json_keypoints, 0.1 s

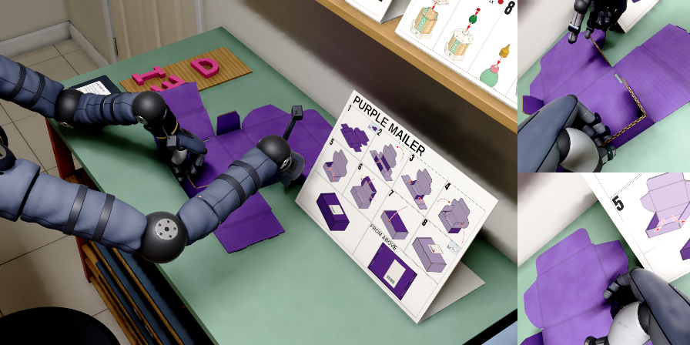R 697 -116 84, -1 88 -47, 71 -32 -62, 40, tips 15 9 124, 15 84 125, 6 44 74, -10 40 66, -22 39 60. L 493 -56 49, -19 -1 -98, -98 0 19, 0, tips 15 -34 123, 21 -45 122, 3 -46 122, -12 -46 120, -28 -49 109. Base. Camera 96 -1261 1182, 33 67 -67, 90 -44 -1
{"right": {"points": [698.4, -222.4, 140.3, 675.4, -106.9, 102.4, 718.0, -126.0, 65.4], "thumb": [14.9, 9.2, 124.5], "index": [14.7, 84.1, 125.3], "middle": [6.1, 43.5, 74.1], "ring": [-9.7, 40.0, 65.9], "little": [-21.7, 38.8, 59.7]}, "left": {"points": [516.2, -54.8, 166.8, 483.0, -55.9, 51.0, 502.7, -55.8, 47.1], "thumb": [15.2, -33.9, 123.2], "index": [20.6, -45.3, 122.2], "middle": [3.1, -46.3, 122.3], "ring": [-11.9, -45.8, 120.0], "little": [-27.8, -49.4, 109.3]}, "base": [0.0, 0.0, 0.000]}

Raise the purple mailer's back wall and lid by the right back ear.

{"right": {"points": [703.0, -212.4, 117.3, 680.6, -97.0, 79.3, 722.9, -116.3, 42.2], "thumb": [14.8, 9.0, 124.4], "index": [14.7, 84.8, 125.2], "middle": [6.1, 43.6, 74.2], "ring": [-9.8, 40.1, 65.7], "little": [-21.5, 38.8, 59.7]}, "left": {"points": [517.1, -55.4, 149.8, 482.5, -55.6, 34.5, 502.1, -55.5, 30.3], "thumb": [20.3, -72.0, 103.7], "index": [19.2, -32.2, 114.6], "middle": [4.9, -41.0, 119.0], "ring": [-11.3, -43.3, 118.6], "little": [-27.9, -49.7, 109.2]}}
